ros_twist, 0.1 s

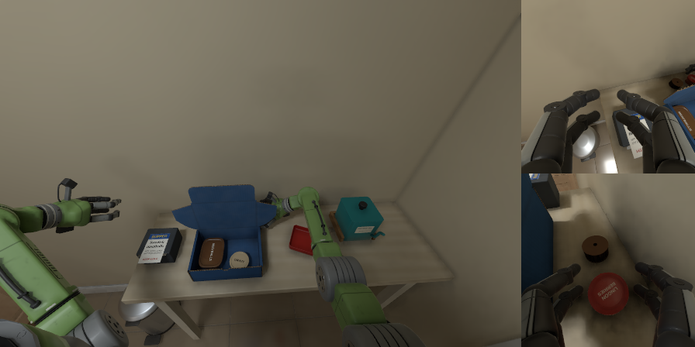R 662 33 37, 16 76 -63, 98 -21 0, 78, tips 18 -47 147, 18 47 147, -18 47 146, -18 -47 146. L 502 503 262, 75 -13 -64, -17 -98 0, 24, tips 18 20 146, 18 -20 146, -18 -19 146, -18 20 146. Base. Camera 119 5 731, 77 3 -64, 4 -100 0

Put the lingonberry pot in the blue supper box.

right_twist: {linear: {x: 0.000, y: 0.000, z: 0.000}, angular: {x: 0.00, y: 0.00, z: 0.00}}
right_gripper: {position: 0.056}
right_thumb: {thumb_x: 0.000, thumb_y: 0.020, thumb_z: -0.001}
right_index: {index_x: 0.000, index_y: -0.035, index_z: 0.000}
right_middle: {middle_x: 0.000, middle_y: -0.031, middle_z: 0.000}
right_ring: {ring_x: 0.000, ring_y: 0.031, ring_z: 0.000}
left_twist: {linear: {x: 0.000, y: 0.000, z: 0.000}, angular: {x: 0.00, y: 0.00, z: 0.00}}
left_gripper: {position: 0.024}
left_thumb: {thumb_x: 0.000, thumb_y: 0.000, thumb_z: 0.000}
left_index: {index_x: 0.000, index_y: 0.000, index_z: 0.000}
left_middle: {middle_x: 0.000, middle_y: 0.000, middle_z: 0.000}
left_ring: {ring_x: 0.000, ring_y: 0.000, ring_z: 0.000}
cmd_vel: {linear: {x: 0.000, y: 0.000}, angular: {z: 0.00}}
